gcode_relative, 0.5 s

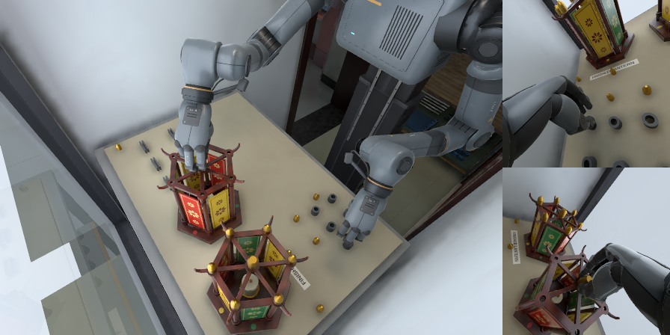R 670 -19 258, 3 0 -100, 74 67 3, 12, tips 17 32 123, 25 60 124, 6 61 125, -14 42 57. L 422 274 86, -1 -1 -100, -90 -43 1, 13, tips 16 -32 123, 25 -62 124, 6 -62 125, -13 -40 66. Base. Camera 827 354 748, -39 -47 -79, -80 60 4

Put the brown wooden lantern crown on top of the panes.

T1 G91 G1 X0.1 Y-0.1 Z-11.6 A0.0 B0.0 C0.0 S0.4
